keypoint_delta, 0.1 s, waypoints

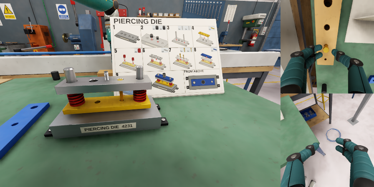R 505 77 54, 29 69 66, 91 1 -41, 44, tips 0 -31 146, 12 30 147, -12 30 147. L -130 115 616, 0 100 -1, 13 -1 -99, 24, tips 0 20 145, 12 -21 146, -12 -20 146. Base. Head 46 26. Camera 1051, 0 44 90, 100 0 0

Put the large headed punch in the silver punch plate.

R501499500494501501503501499t500500500i500501500m500500500 L500510500499500509501500491t500495500i500504500m500505500 B500500500 E499500
